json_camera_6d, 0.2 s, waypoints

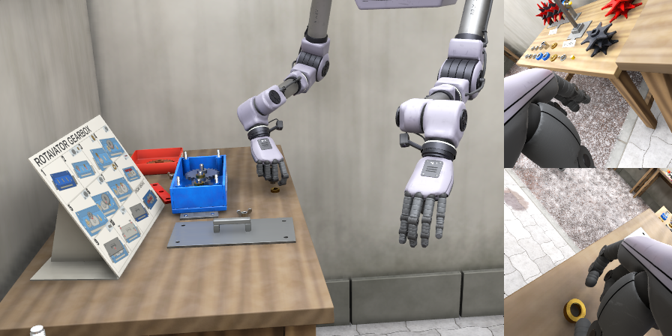R 63 47 1648, 5 95 29, 37 25 -90, 22, tips 15 20 108, 23 72 109, 5 43 74, -11 40 66, -27 38 59. L 324 116 1117, 5 96 29, 55 -27 79, 96, tips 15 12 123, 26 -105 124, 5 -106 125, -16 -106 122, -40 -102 103. Base. Camera 1369, -5 -96 -29
{"right": {"position": [0.063, 0.047, 1.648], "rotation": [0.929, -0.153, 0.336, 0.365, 0.254, -0.895], "gripper": 0.022, "thumb": [0.015, 0.020, 0.108], "index": [0.023, 0.072, 0.109], "middle": [0.005, 0.043, 0.074], "ring": [-0.011, 0.040, 0.066], "little": [-0.027, 0.038, 0.059]}, "left": {"position": [0.324, 0.116, 1.117], "rotation": [-0.831, -0.118, 0.544, 0.554, -0.269, 0.788], "gripper": 0.096, "thumb": [0.015, 0.012, 0.123], "index": [0.026, -0.105, 0.124], "middle": [0.005, -0.106, 0.125], "ring": [-0.016, -0.106, 0.122], "little": [-0.040, -0.102, 0.103]}, "base": [0.000, 0.000, 0.000]}

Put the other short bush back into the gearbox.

{"right": {"position": [0.063, 0.062, 1.654], "rotation": [0.929, -0.155, 0.337, 0.367, 0.254, -0.895], "gripper": 0.022, "thumb": [0.015, 0.021, 0.108], "index": [0.023, 0.072, 0.109], "middle": [0.005, 0.043, 0.074], "ring": [-0.011, 0.040, 0.066], "little": [-0.027, 0.037, 0.059]}, "left": {"position": [0.324, 0.116, 1.117], "rotation": [-0.831, -0.118, 0.544, 0.554, -0.269, 0.788], "gripper": 0.096, "thumb": [0.015, 0.012, 0.123], "index": [0.026, -0.105, 0.124], "middle": [0.005, -0.106, 0.125], "ring": [-0.016, -0.106, 0.122], "little": [-0.040, -0.102, 0.103]}, "base": [0.000, 0.000, 0.000]}
